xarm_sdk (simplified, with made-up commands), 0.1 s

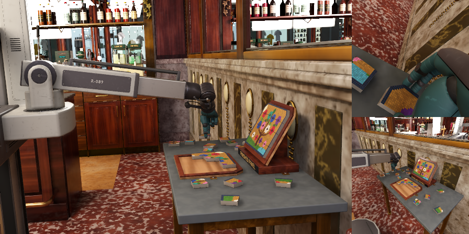R 714 146 52, 0 1 -100, 31 95 1, 38, tips 15 17 122, 24 70 123, 6 70 123, -8 28 68, -17 30 58. Base. Camera 313 -1484 410, 16 97 -16, 98 -17 -4
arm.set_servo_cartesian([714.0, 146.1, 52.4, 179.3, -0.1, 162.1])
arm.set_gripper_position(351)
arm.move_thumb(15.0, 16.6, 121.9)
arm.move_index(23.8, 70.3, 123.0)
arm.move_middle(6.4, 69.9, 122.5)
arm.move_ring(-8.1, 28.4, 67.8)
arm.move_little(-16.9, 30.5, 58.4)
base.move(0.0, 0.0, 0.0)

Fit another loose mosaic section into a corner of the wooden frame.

arm.set_servo_cartesian([710.4, 101.9, 54.6, 178.7, -0.9, 144.7])
arm.set_gripper_position(219)
arm.move_thumb(17.0, 36.9, 117.7)
arm.move_index(22.5, 58.9, 120.9)
arm.move_middle(6.0, 60.5, 119.6)
arm.move_ring(-8.1, 28.1, 64.7)
arm.move_little(-16.2, 31.0, 57.3)
base.move(0.0, 0.2, 0.0)
